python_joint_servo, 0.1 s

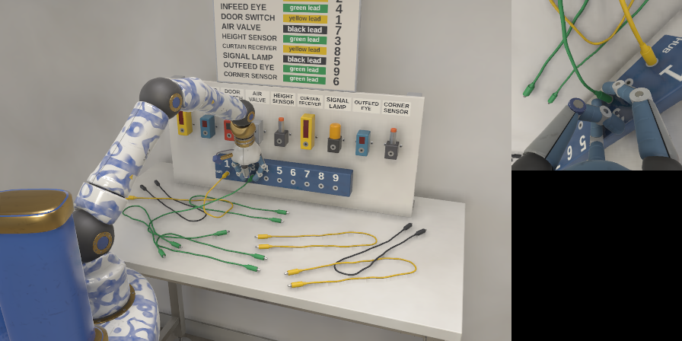R joints 36 41 2 77 8 47 -31, 590 -320 92, 30 -4 -95, 94 -13 30, 28, tips 0 28 100, 17 9 146, -17 10 147. Torso joints 509. Base. Camera -870 -381 781, 91 2 -41, 2 -100 -2
arm.servo_j([0.620, 0.711, 0.039, 1.344, 0.145, 0.816, -0.539])
arm.gripper.move(0.028)
arm.move_thumb(0.000, 0.028, 0.100)
arm.move_index(0.017, 0.009, 0.146)
arm.move_middle(-0.017, 0.010, 0.147)
torso.move(0.509)
base.move(0.000, 0.000, 0.000)

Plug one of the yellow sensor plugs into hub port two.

arm.servo_j([0.620, 0.711, 0.039, 1.342, 0.145, 0.818, -0.538])
arm.move_thumb(0.000, 0.028, 0.102)
arm.move_index(0.017, 0.010, 0.147)
arm.move_middle(-0.016, 0.009, 0.146)
